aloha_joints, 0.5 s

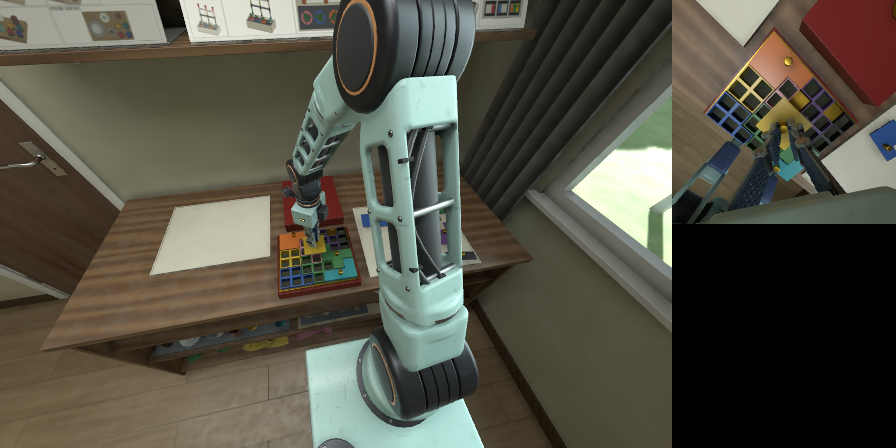R joints -6 27 12 118 -10 35 -35, 438 116 135, 1 0 -100, 86 -51 1, 14. Torso joints 382. Base. Camera -4 121 734, 63 -12 -77, -18 -98 0
[-0.097, 0.478, 0.214, 2.062, -0.174, 0.608, -0.607, 0.10, 0.382, 0.000, 0.000, 0.000]

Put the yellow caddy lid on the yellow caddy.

[-0.284, 0.552, 0.223, 1.976, -0.186, 0.625, -0.420, 0.00, 0.382, 0.000, 0.000, 0.000]
